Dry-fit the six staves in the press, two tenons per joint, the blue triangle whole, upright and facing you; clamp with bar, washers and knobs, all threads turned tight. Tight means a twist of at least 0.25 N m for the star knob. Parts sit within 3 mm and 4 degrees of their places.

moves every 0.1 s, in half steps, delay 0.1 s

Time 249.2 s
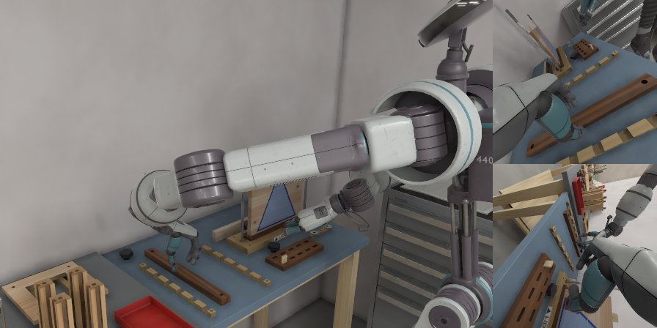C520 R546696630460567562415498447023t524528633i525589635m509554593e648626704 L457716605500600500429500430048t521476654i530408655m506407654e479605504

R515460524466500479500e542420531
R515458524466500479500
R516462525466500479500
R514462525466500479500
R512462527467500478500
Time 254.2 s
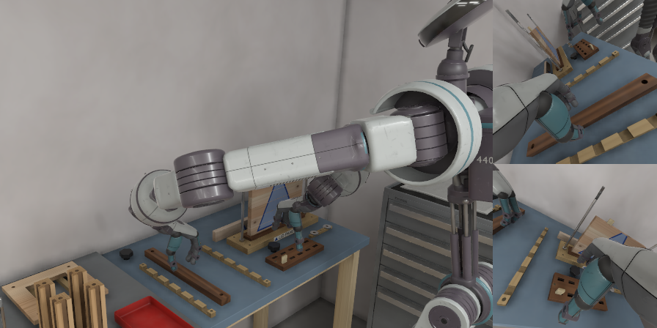C520 R538700625493599507448490585082t521487652i522625654m509554593e625640690 L457716605500600500429500430048t521476654i530408655m506407654e479605504

R500512500t500511501i499495500
R500524500t500513501i499493500
R500540500t500511500i500494499
R499546502t500511500i500495498e505516494
R500542500t500511500i500495499e502512494
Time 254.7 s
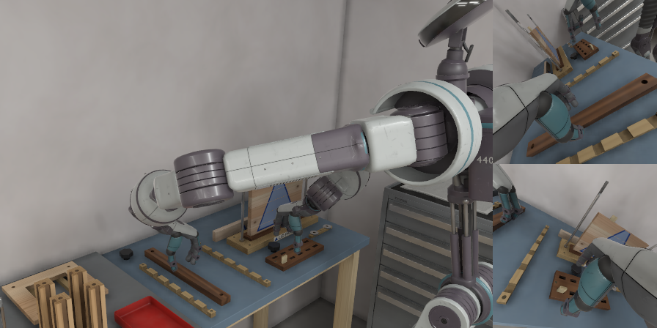C520 R538705625493599507448490585064t522500653i521614656m509554593e626642689 L457716604500600500429500430048t521476654i530408655m506407654e479605504

R500532500t500511500i500493499
R498518499t500511500i500491500
Rt500511500i500489500
R500500500t500510500i500489500
Rt500509500i501489500
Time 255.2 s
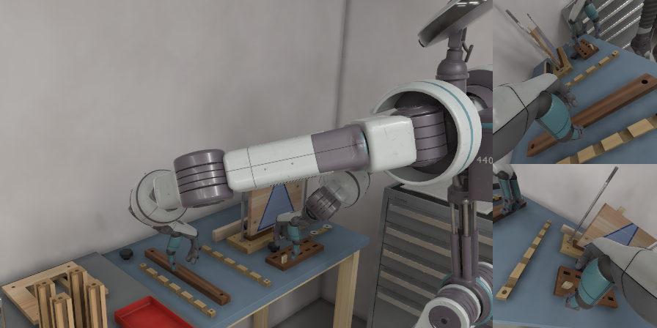C520 R538712625493599507448490585041t522517653i521603655m509554593e627644688 L457716605500600500429500430048t521476654i530408655m506407654e479605504

Rt500508500i501489500
Rt500508500i501489500
Rt500509500i501489500
Rt500509500i501489500
Rt500508500i500496500
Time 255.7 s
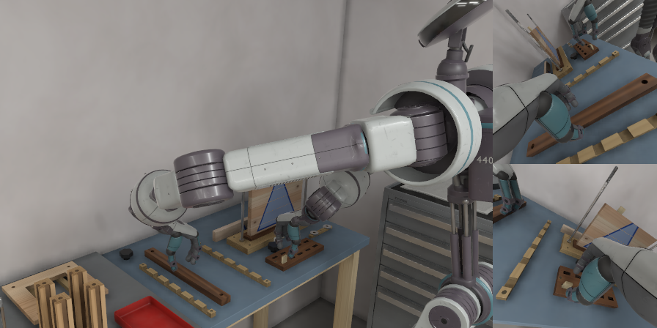C520 R538712625493599507448490585019t521530653i523585655m509554593e627644688 L457716605500600500429500430048t521476654i530408655m506407654e479605504

Rt500503500i500496500
Rt500503500
Rt500506498i501492498m500500499
Rt500501500i500499500m499500500
Rt501507498i501494498m500500499
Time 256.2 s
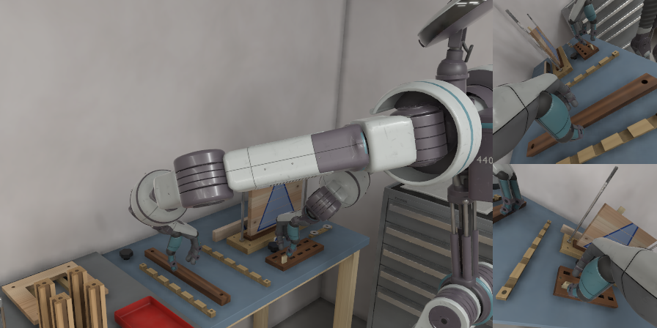C520 R538712625493599507448490585007t522538653i524577654m509554593e627644688 L457716605500600500429500430048t521476654i530408655m506407654e479605504

R498500499t500497501i500504501m500500501
Rt500502500i500498500m501500500
Rt500509498i501492498m500500497
Rt500499500i500502500m500500501
Rt499496501i499505501m500500501
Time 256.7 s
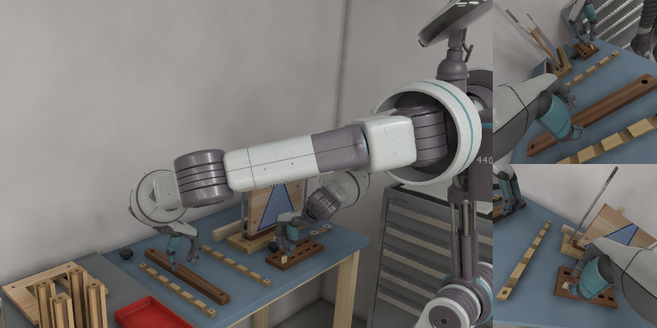C520 R538712624493599507448490585001t522543652i524573654m509554592e626644688 L457716605500600500429500430048t521476654i530408655m506407654e479605504

Rm500500502
R500510500t500496501
R500524500
R500534500
R500532500e500508493
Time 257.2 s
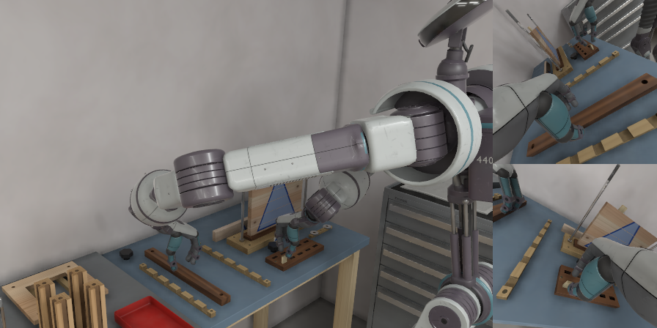C520 R538714624493599507448490585007t521538653i523577655m509554593e627645687 L457716604500600500429500430048t521476654i530408655m506407654e479605504

R501522498
hold
hold
hold
Rt500502500
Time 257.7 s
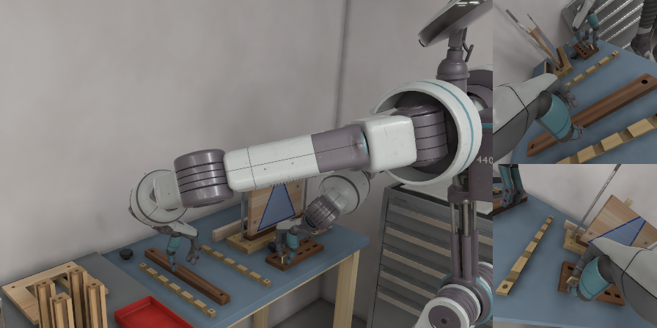C520 R538719624493599507448490585007t521538653i523577655m509554593e627647686 L457716604500600500429500430048t521476654i530408655m506407654e479605504

Rt500505500i500497500
Rt500506500i500496500
Rt500505500
Rt500505500i501496500
Rt500504500i501496500
Rt500504500
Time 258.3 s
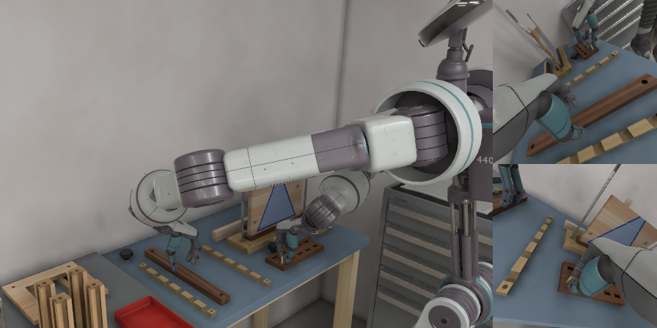C520 R538719624493599507448490585000t522545653i524573655m509554593e627647686 L457716604500600500429500430048t521476654i530408655m506407654e479605504

Rt500504499i500497499
Rt502519493i503482493m500500497
Rt504533485i506469485m500499496
Rt505538480i507463480
R499492502m500500496
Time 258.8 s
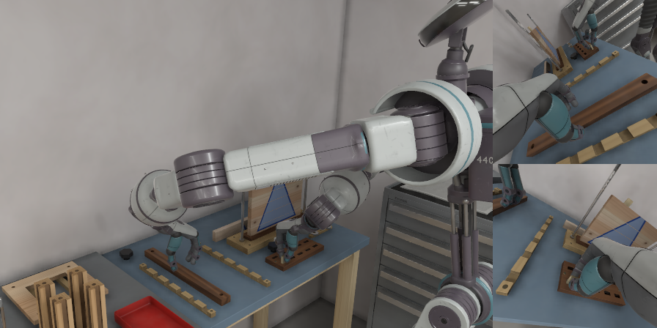C520 R538719624493599507448490585000t521549653i525570654m509554590e627647686 L457716604500600500429500430048t521476654i530408655m506407654e479605504

R499482502t506537481i508463480m500500496
R499462504m500500496
R500442510m500500496e497472518
R502426527e503458530
R501418548t507536482m500500496e518448539
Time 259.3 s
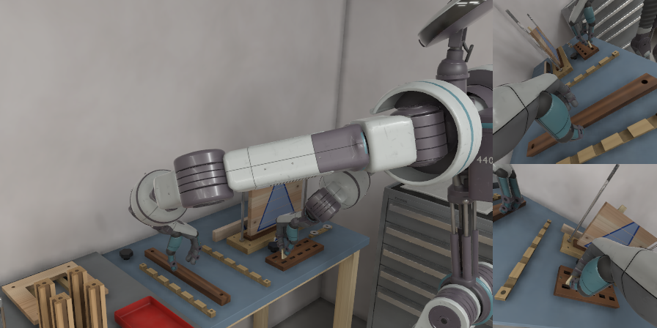C520 R538711625492599507448490585000t520550652i524570654m509554585e627644688 L457716605500600500429500430048t521476654i530408655m506407654e479605504

R504420568e534442545
R503420580m500501497e542436547
R505424586e550436547
R504422588e552436544
R504422585m500501499e553438540
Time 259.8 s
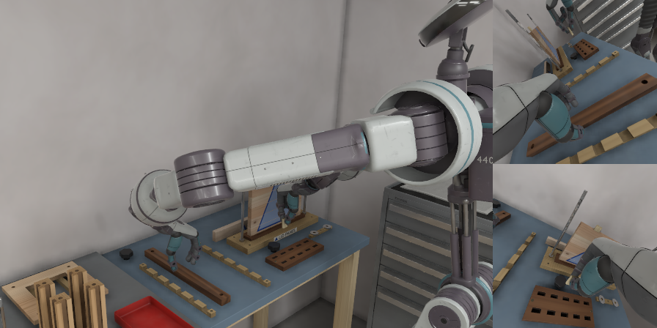C520 R539691643493599507448490585000t520550652i524570654m509555580e636628700 L457716605500600500429500430048t521476654i530408655m506407654e479605505

R504422585e554438535
R504422585e553440532
R504422585e554442528
R504430588e555446524
R503438592e557450520
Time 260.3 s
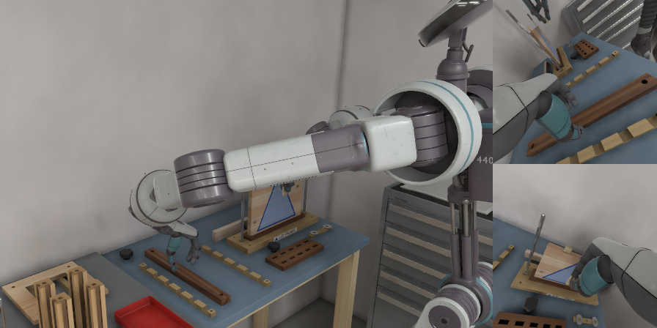C520 R540670665493600507448491585000t520550652i524570654m509556579e650613709 L457716604500600500429500430048t521476654i530408655m506407654e479605504

R505458596e559462514
R505478596e556474509
R504490581e545484506
R502498557e529492504
R500500530
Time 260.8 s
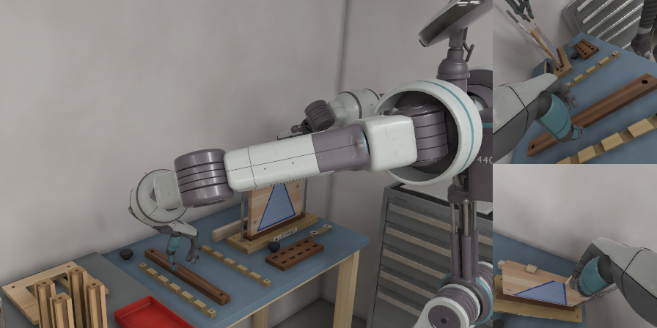C520 R541660689493600507448491585000t520550652i524570654m509556579e664603713 L457716605500600500429500430048t521476654i530408655m506407654e479605505

hold
R500498500502500501500
Rt508536482
R500502500
R499508502490496503500
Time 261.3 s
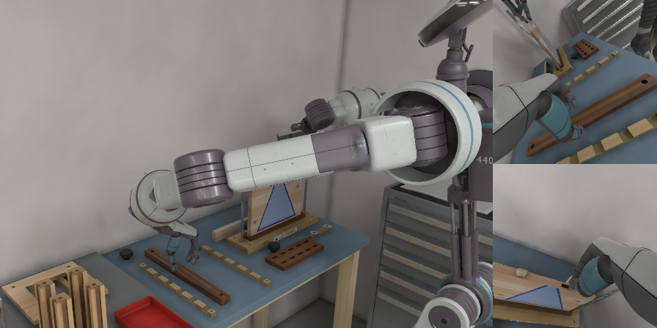C520 R541660693493599507448490585000t520550652i524570654m509556579e666603713 L457716604500600500429500430048t521476654i530408655m506407654e479605504

R497514500478492506500
R500512500479494504500
hold
hold
hold
